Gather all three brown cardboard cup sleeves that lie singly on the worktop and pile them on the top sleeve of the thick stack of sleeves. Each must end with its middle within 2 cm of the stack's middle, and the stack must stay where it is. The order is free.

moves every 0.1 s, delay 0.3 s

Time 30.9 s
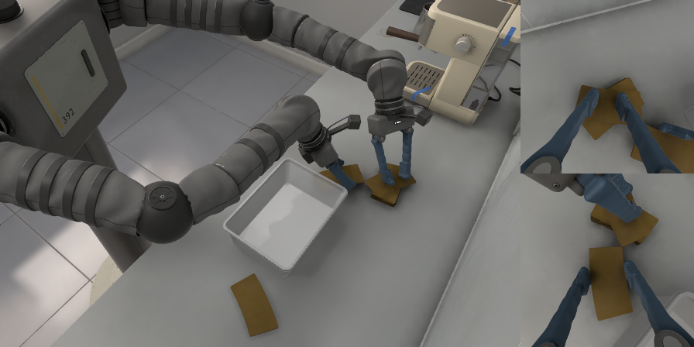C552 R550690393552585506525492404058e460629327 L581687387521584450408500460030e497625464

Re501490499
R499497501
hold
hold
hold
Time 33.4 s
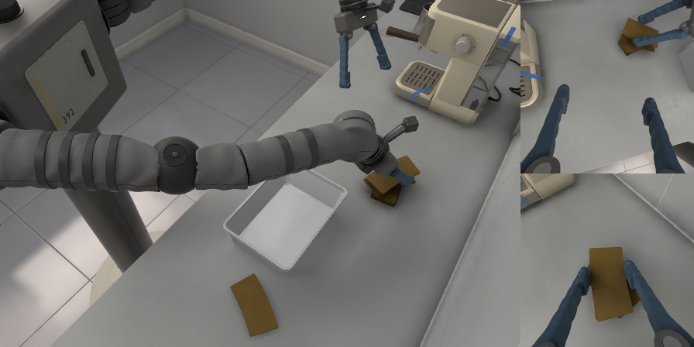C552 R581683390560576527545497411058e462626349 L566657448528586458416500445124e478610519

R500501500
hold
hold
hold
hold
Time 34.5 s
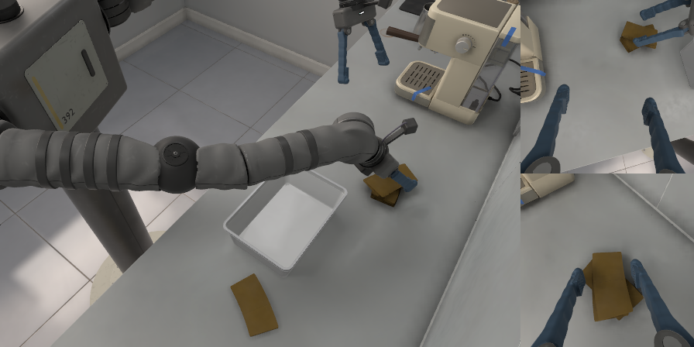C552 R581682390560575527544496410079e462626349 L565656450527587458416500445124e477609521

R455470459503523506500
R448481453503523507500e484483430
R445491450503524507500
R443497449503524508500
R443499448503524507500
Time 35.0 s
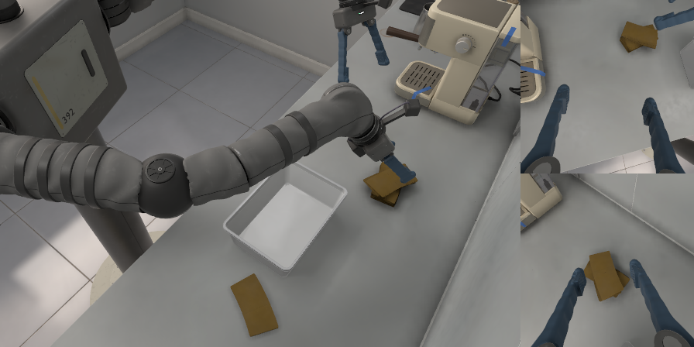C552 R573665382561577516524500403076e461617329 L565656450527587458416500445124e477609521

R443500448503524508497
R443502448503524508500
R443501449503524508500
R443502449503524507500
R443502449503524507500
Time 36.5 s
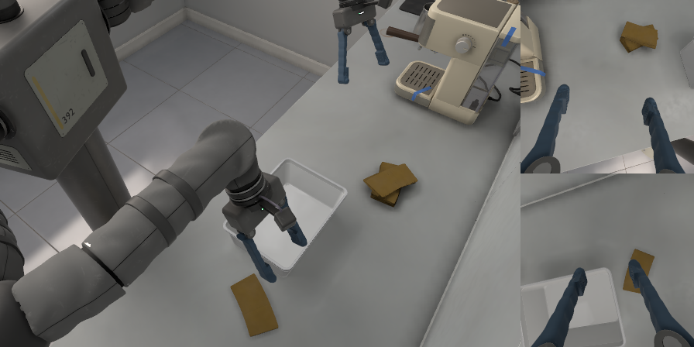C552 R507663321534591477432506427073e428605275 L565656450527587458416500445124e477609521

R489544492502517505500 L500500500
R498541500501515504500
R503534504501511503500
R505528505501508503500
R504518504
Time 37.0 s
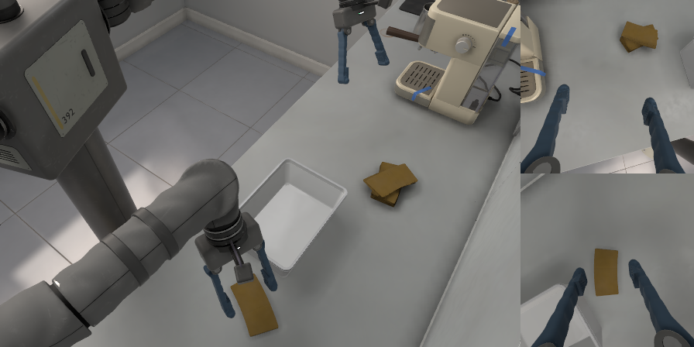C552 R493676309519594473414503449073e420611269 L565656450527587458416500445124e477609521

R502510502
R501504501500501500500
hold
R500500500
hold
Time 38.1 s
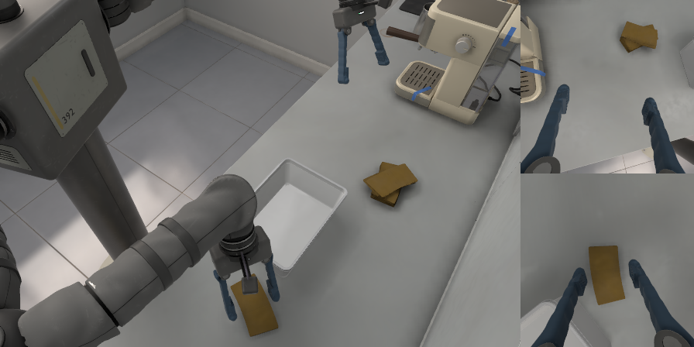C552 R494687311513595472408500460073e425617272 L565656450527587458416500445124e477609521

R502513500
R501511500
R500508500
hold
hold
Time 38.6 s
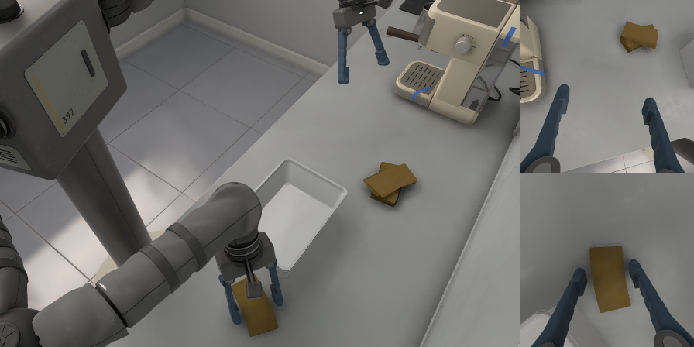C552 R496692310513595470408500460073e426620274 L565656450527587458416500445124e477609521

R500504500500500500481
hold
hold
hold
hold
hold
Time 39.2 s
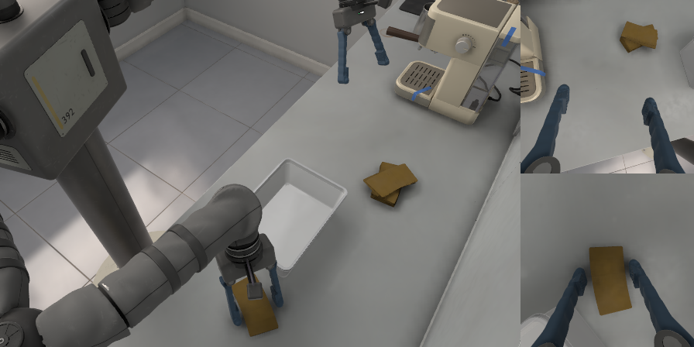C552 R496694310513594470408500460074e427621274 L565656450527587458416500445124e477609521

R500503500
R500500500500500500496
R499495499
R498488498
R497480497
R497475496
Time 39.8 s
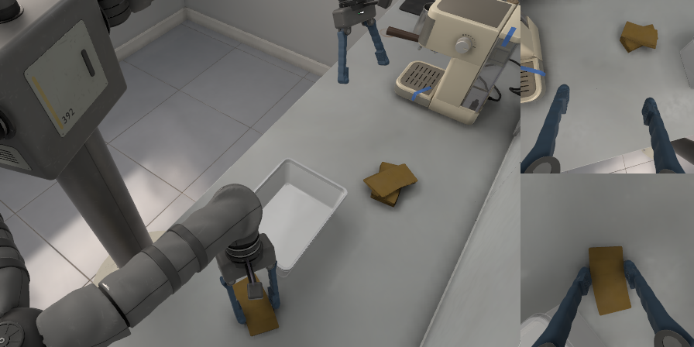C552 R496693310513595470408500460057e427620274 L565656450527587458416500445124e477609521

R496474495
R497480496
hold
hold
hold
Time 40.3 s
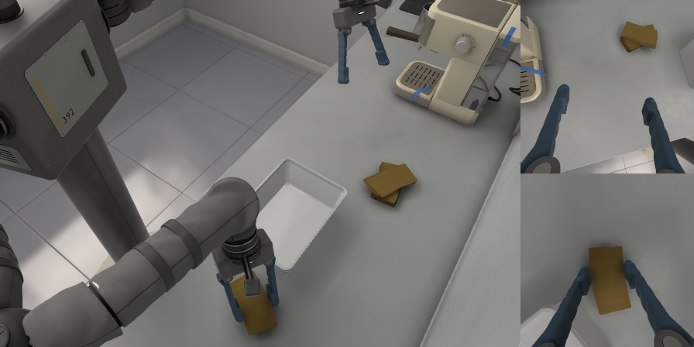C552 R495687309513594470408500460057e425617273 L565656450527587458416500445124e477609521

hold
hold
R509498495500498499500
R520496488500494498500
R533494481499489497500
R544492475498485496500
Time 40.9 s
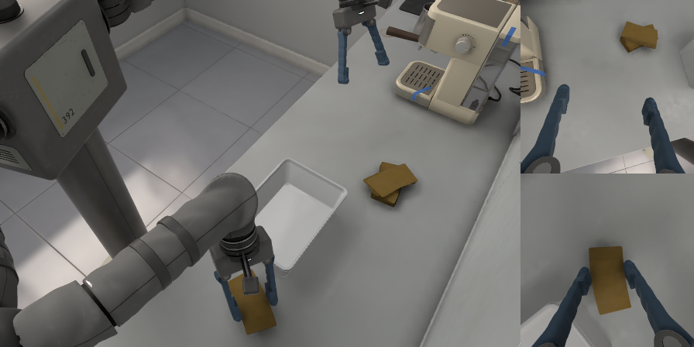C552 R495684309513595470408500460057e425615272 L565656450527587458416500445124e477609521

R554490472498481494500
R562489472498478493500
R568488479498476493500
R572489490497476493500
R571489508497476493500
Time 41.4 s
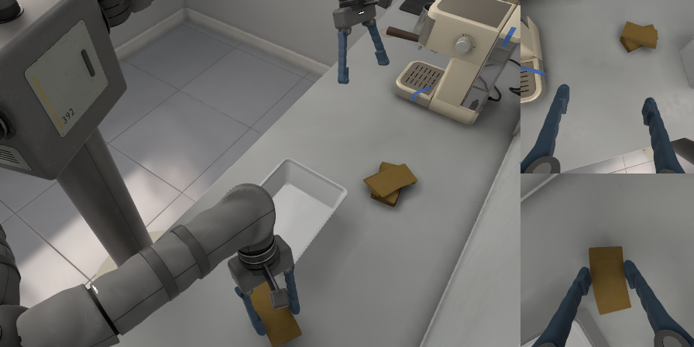C552 R507681302520594471415502447057e426614273 L565656450528587458416500445124e477609521

R568490524497476492500
R560492540497475492500
R553494552497475492500
R545496561498476493500
R539497567498476493500
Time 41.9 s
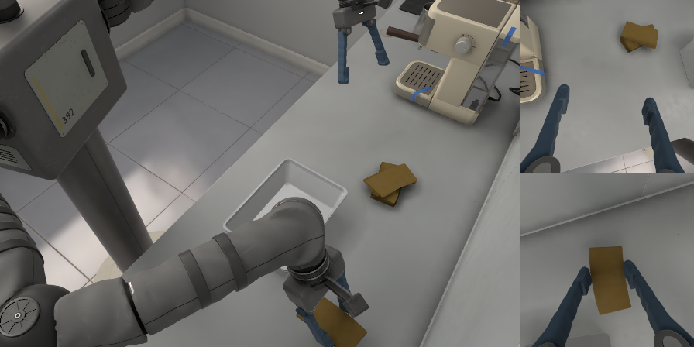C552 R534677299536591478437506423057e435615280 L565656450527587458416500445124e477609521

R534497570498476493500
R532497571498475493500
R531497571498475493500
R531498571498476493500
R530499571498476493500
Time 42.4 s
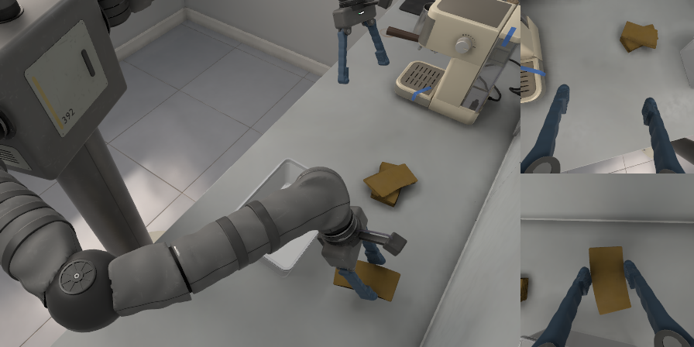C552 R553675322549586489466508406057e445618293 L565656450527587458416500445124e477609521

R530498571498476493500
R530498570498476493500
R530498570498476493500
R529500568498477494500
R528502565498478494500
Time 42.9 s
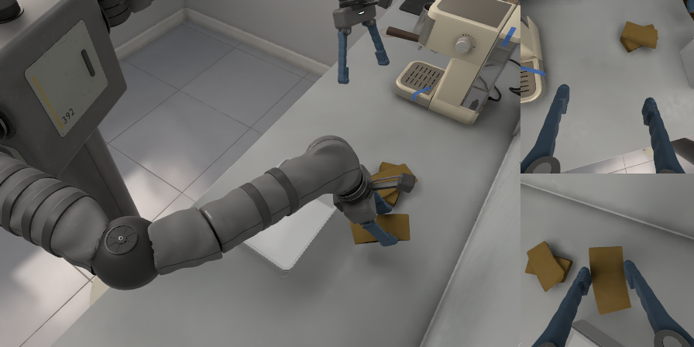C552 R565675350557582505499506400057e454620307 L565656450527587458416500445124e477609521

R525505559498480494500
R522507552499483494500
R518511542499487495500
R514515533499490497500
R509518521
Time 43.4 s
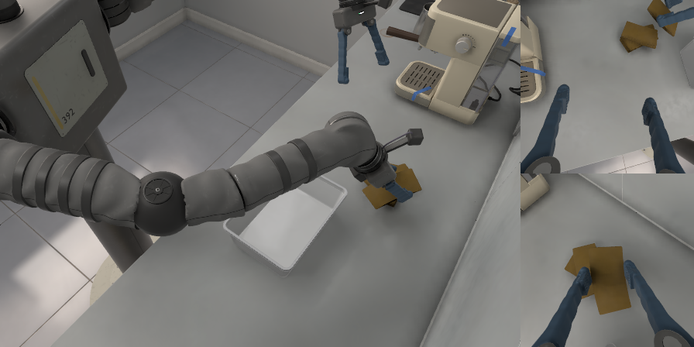C552 R576675377559578521531502405057e461623329 L565656450527587458416500445124e477609521

R504519511
R502515504
R501510501500500499522
hold
R500503500500500500500
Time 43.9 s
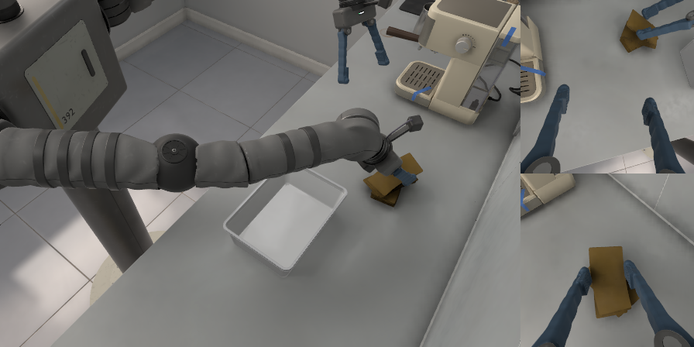C552 R581680389559576529544500410057e462624349 L565656450527587458416500445124e477609521

hold
hold
hold
hold
hold
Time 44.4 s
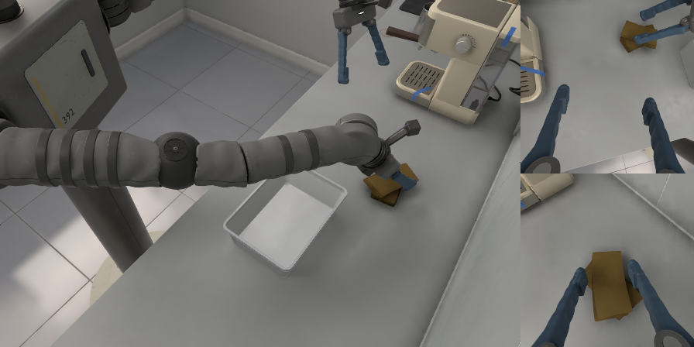C552 R581683390559575529544500410079e462626351 L565656450527587458416500445124e477609521

R499489500
R498477500500500500540
R491466498500500500540
R482461496500500500540
R469462494500500500540
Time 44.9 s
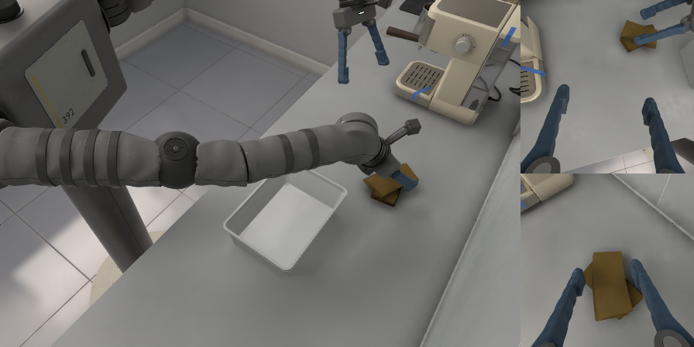C552 R581681390559575529544500410079e462625351 L565656450527587458416500445124e477609521

R458466492500500500532
R453473491
R453479491501499501500
R459484492e486495456
R465487493
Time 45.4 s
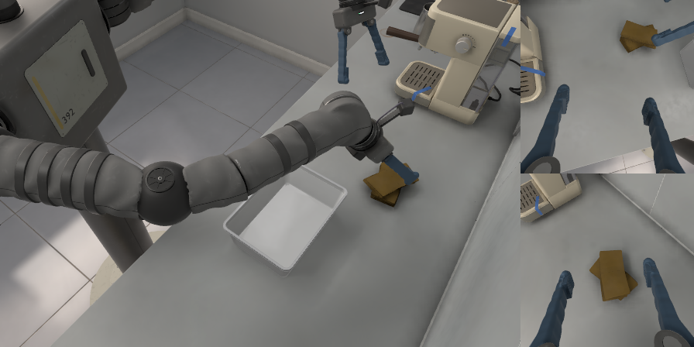C552 R572667388560575528543499410119e461620330 L565656450527587458416500445124e477609521

R475491495
hold
hold
hold
hold
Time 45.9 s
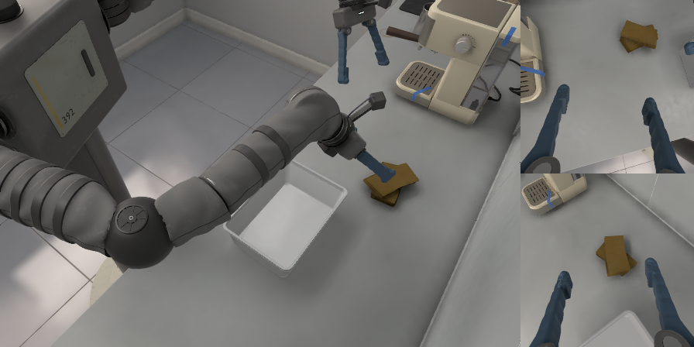C552 R558661385560575529544500410124e456618312 L565656450527587458416500445124e477609521

hold
hold
hold
hold
hold
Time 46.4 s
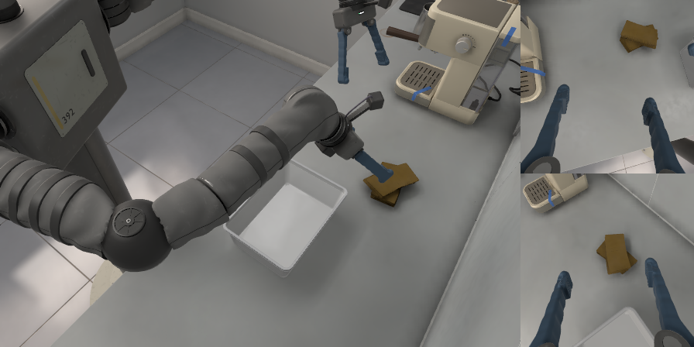C552 R557661385559575529544500410124e456617311 L565656450527587458416500445124e477609521

hold
hold
hold
hold
hold
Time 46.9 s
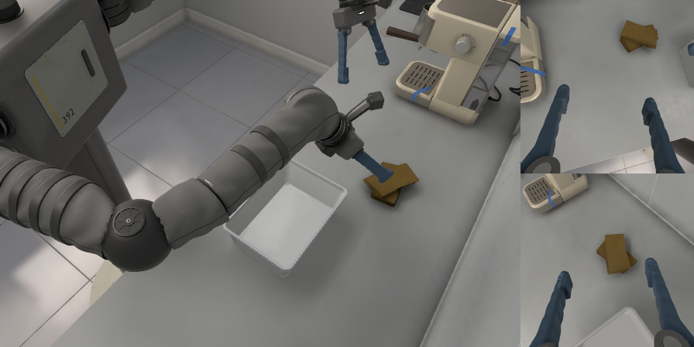C552 R557661385559575529544500410124e456617311 L565656450527587458416500445124e477609521

done
